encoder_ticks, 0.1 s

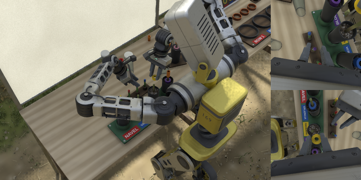R joints 119 17 -98 119 -64 61 -3, 277 51 204, -5 29 -96, 99 17 -1, 27. L joints 94 47 -102 107 -57 66 -70, 368 90 109, -29 -49 -82, -87 50 0, 30. Torso joints 417. Base. Camera -386 707 1261, 49 -39 -78, -65 -76 -3
3397,2247,928,3406,1315,2739,2015,27,3114,2583,885,3265,1395,2794,1249,30,417,0,0,2048

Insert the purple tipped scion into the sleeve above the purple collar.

3399,2201,932,3401,1303,2718,2056,24,3115,2583,885,3266,1394,2793,1250,30,417,0,0,2048
